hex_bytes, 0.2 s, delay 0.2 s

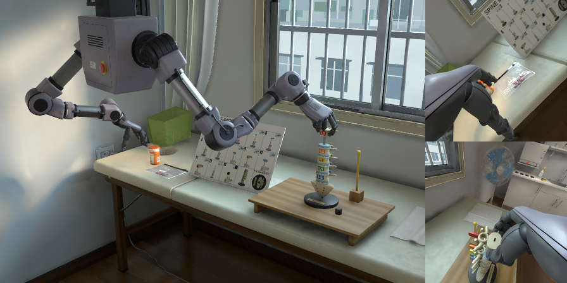R 401 526 1777, 25 93 28, 75 0 -66, 34, tips 15 21 124, 23 70 125, 5 70 125, -12 43 56, -28 40 51. L -369 721 2219, 0 100 0, -80 0 -61, 96, tips 15 12 123, 26 -105 124, 5 -106 125, -16 -106 122, -40 -102 103. Base. Camera 866, 0 30 95, 100 1 0

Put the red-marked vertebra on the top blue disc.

7D8800860800800800CBF800800800800800800800800800800800800800800800800800800800800800000800800800800800800800800800800800800800800800800800800
